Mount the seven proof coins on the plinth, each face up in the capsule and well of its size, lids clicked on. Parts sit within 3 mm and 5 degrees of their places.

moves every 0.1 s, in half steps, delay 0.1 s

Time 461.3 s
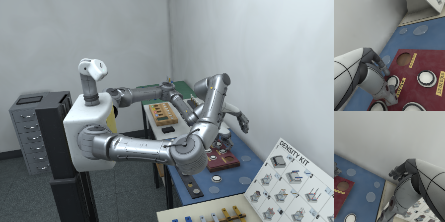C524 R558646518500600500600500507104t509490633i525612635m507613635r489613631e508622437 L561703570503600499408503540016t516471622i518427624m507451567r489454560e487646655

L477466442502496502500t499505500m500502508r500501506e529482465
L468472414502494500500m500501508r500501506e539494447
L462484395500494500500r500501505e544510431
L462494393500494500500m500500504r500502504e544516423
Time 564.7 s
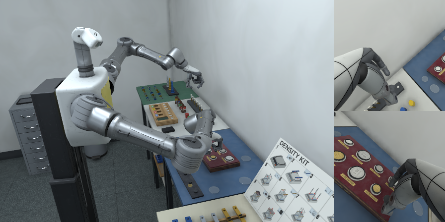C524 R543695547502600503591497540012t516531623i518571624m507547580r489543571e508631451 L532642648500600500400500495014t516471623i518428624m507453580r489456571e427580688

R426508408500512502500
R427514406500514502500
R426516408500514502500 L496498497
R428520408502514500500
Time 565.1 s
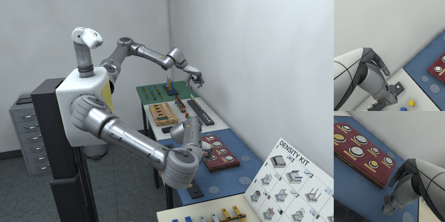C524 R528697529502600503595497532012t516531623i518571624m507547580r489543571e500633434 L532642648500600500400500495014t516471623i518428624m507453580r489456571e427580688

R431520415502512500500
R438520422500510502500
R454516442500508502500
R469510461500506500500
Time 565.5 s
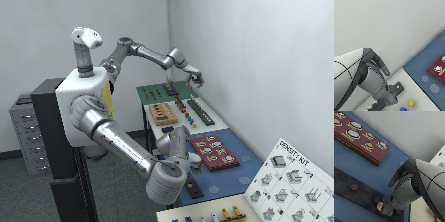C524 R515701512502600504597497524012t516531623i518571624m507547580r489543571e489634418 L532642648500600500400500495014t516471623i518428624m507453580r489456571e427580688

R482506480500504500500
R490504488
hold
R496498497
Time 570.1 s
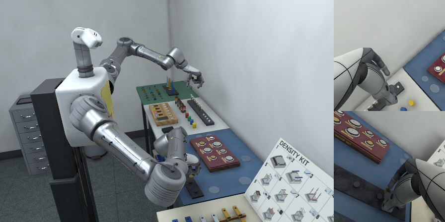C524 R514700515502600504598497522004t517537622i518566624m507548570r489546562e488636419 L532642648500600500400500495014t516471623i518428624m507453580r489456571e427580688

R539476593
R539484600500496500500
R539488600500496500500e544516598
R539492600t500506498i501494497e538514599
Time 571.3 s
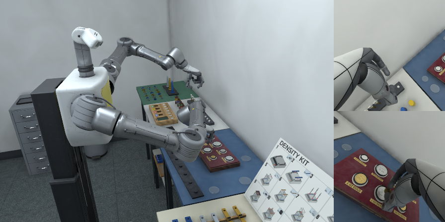C524 R540696576500600501596499529004t517537622i518566624m507548568r489547560e510638478 L532642648500600500400500495014t516471623i518428624m507453580r489456571e427580688

R540508598t500510496e504454613
R537508589500498498500t500510496e499450608
R534504576500498498500t500510496
R524504556t500510496
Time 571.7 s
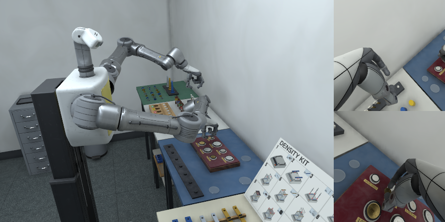C524 R547699596500600500595500531004t517537622i518566624m507548568r489547560e510631500 L532642648500600500400500495014t516471623i518428624m507453580r489456571e427580688

R516502534t500510496
R509500516t500510496
R505500507502498498500t500509497i502491496
R502500502t500506498i501494497
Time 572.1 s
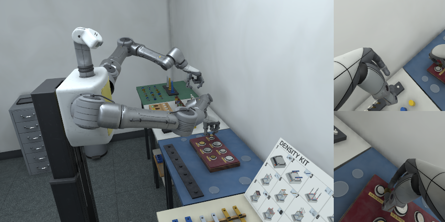C524 R551699603501600500595500531004t517537622i518566624m507548568r489547560e507630510 L532642648500600500400500495014t516471623i518428624m507453580r489456571e427580688

Rt500505499i501495498m500500501r500499501
Rt500505499
Rt500505499m500500502r500499502
Rt500505498
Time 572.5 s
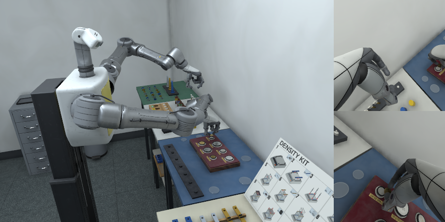C524 R551699604501600500595499532004t517537623i519566624m507548569r489546561e507630511 L532642648500600500400500495014t516471623i518428624m507453580r489456571e427580688

Rt500505498
Rt500505498
Rt500505498
R498496498t500505498
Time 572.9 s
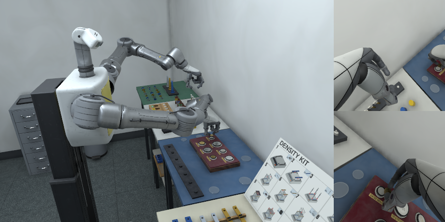C524 R551699604501600500595499532004t517537623i519566624m507548570r489546562e507630511 L532642648500600500400500495014t516471623i518428624m507453580r489456571e427580688

Rt500505498
Rt500505499
Rt500505499
Rt500505498
Rt500505498
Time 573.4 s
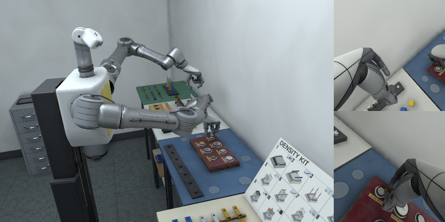C524 R551699604501600500595499532004t517537623i519566624m507548570r489546562e507630511 L532642648500600500400500495014t516471623i518428624m507453580r489456571e427580688

R500502502t500505498
R502508511t500505498
R501514515t500505498
R498516510t500505498
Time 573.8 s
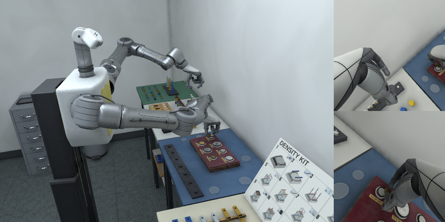C524 R552700605501600500595499532004t517537623i519566624m507548570r489546562e506630512 L532642648500600500400500495014t516471623i518428624m507453580r489456571e427580688

R498514502t500505498e495496517
R498510498t500505499e497492514
R498504498t500505499e497492514
R496504497t500505498e498494512
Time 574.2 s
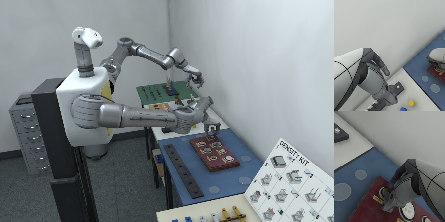C524 R552704606501600500595499532004t517537623i519566624m507548570r489546562e505629515 L532642648500600500400500495014t516471623i518428624m507453580r489456571e427580688

Rt500505498e498496510
Rt500505498
Rt500505498
R498498498t500505498
Rt500505498
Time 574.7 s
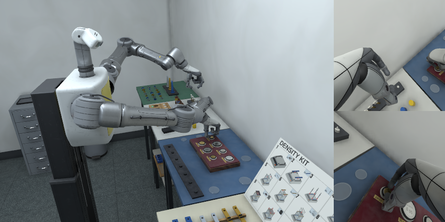C524 R552704606501600500595499532004t517536623i519566624m507548570r489546562e505628516 L532642648500600500400500495014t516471623i518428624m507453580r489456571e427580688

Rt500503499i500498499
Rt500500501i500500501
R496498497t500499500i500501500
R495496497e500492510
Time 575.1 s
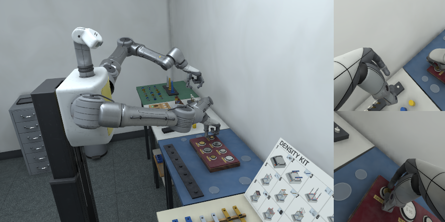C524 R552704606501600500595499532005t517536623i519566624m507548570r489546562e505628516 L532642648500600500400500495014t516471623i518428624m507453580r489456571e427580688

R493498496t500498500i500502500e500486508
R493496496m500500501r500500501e500486508
R493498495t500499500i499500500m500499505r500498505e501492506
R493496495i500499500m500499505
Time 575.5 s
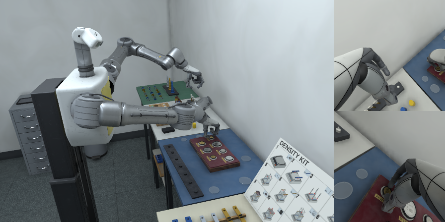C524 R551704606501600501595499532007t517535623i519568624m507548571r489546563e506626516 L532642648500600500400500495014t516471623i518428624m507453580r489456571e427580688

Rm500499506r500499505
Rm500500502r500500504
R496498497m500500502r500500503
Rm500500502
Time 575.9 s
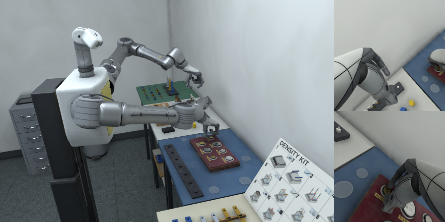C524 R550704606501600500595499532006t517535623i519567624m507547576r489544569e507625516 L532642648500600500400500495014t516471623i518428624m507453580r489456571e427580688

Rr500500501
R498496498t499497500i499503500m500500502
R500492498t499494500i499506500m500500502
R501484496t499491500i499509500
R500476490t498489500i498510500
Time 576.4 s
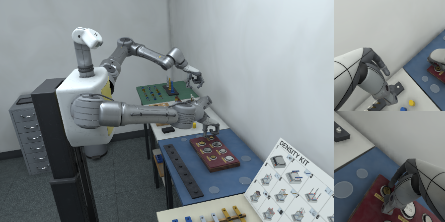C524 R550703606501600500595499532012t516531623i518571624m507547579r489544571e507625516 L532642648500600500400500495014t516471623i518428624m507453580r489456571e427580688

R505472466500502500500t498489500i498511500
R515468434t499491501i499508501
R525472405500504500500
R530478392e528486401
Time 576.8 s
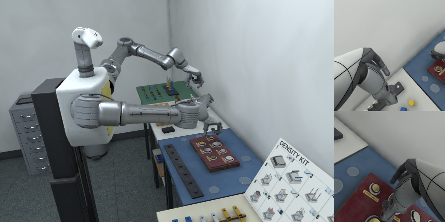C524 R553698597501600500595499531030t514518623i516583624m507547580r489544571e510621509 L532642648500600499400500495014t516471623i518428624m507453580r489456571e427580688

R528484387500504500500e521494402
R528490387
R528494387500504502500
R530496388
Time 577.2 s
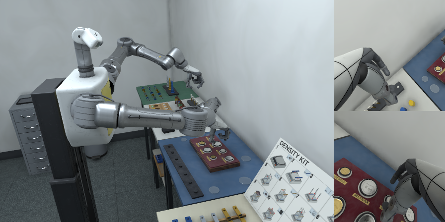C524 R559696575502600501596498529032t514517624i516584625m507547580r489544571e515619487 L532642648500600500400500495014t516471623i518428624m507453580r489456571e427580688

R531500386498504502500
R529504385
R528506387500504500500
R528506387500504500500
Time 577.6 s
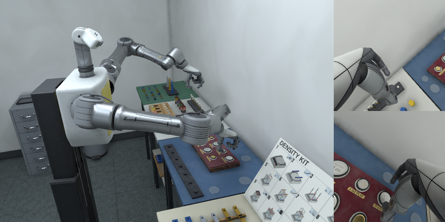C524 R566696552501600500596499526032t514517624i516584625m507547580r489544571e516616468 L532642648500600500400500495014t516471623i518428624m507453580r489456571e427580688

R528508387500504502500
R528510387500504502500e480504427
R527510393500504500500
R526512399
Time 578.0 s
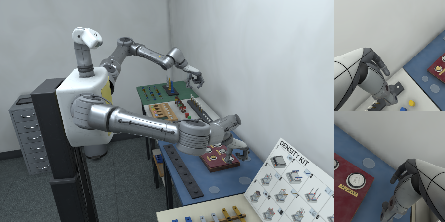C524 R572698529500600500597500524032t514517624i516584625m507547580r489544571e512615451 L532642648500600500400500495014t516471623i518428624m507453580r489456571e427580688

R520510418500502500500
R514506442
R507502465500502500500
R504500480
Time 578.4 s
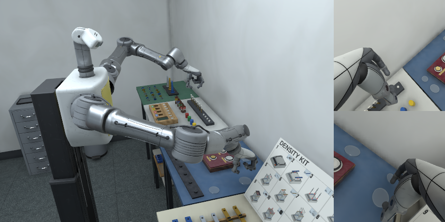C524 R576700514500600500597500522032t514517624i516584625m507547580r489544571e509615440 L532642648500600500400500495014t516471623i518428624m507453580r489456571e427580688

R500500490
hold
hold
hold
R500518502
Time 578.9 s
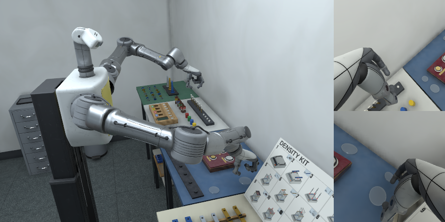C524 R577700513500600500598500522032t514517624i516584625m507547580r489544571e508615439 L532642648500600500400500495014t516471623i518428624m507453580r489456571e427580688

R501538506
R500548508
R499542506
R498530500
